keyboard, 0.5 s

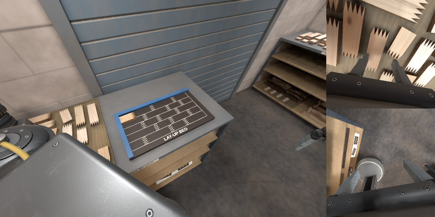R 509 408 162, 0 100 0, 88 0 -48, 110. L -627 560 290, 1 100 -1, 84 0 55, 58. Base. Head 29 49. Camera 639, 0 75 66, 100 0 0

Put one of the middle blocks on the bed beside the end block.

L> a13 r1 s6 i1 e3
